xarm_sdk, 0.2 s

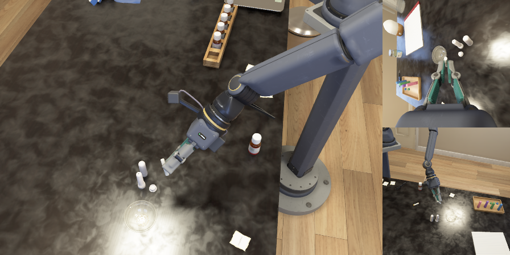R 670 55 114, 73 -7 -68, -58 -60 -56, 6. Camera 844 403 764, -33 -50 -80, -83 55 -1
arm.set_servo_cartesian([670.0, 55.2, 114.1, -140.8, -28.6, -65.5])
arm.set_gripper_position(52)

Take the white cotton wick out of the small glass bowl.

arm.set_servo_cartesian([656.2, 48.8, 101.1, -148.9, -42.0, -49.7])
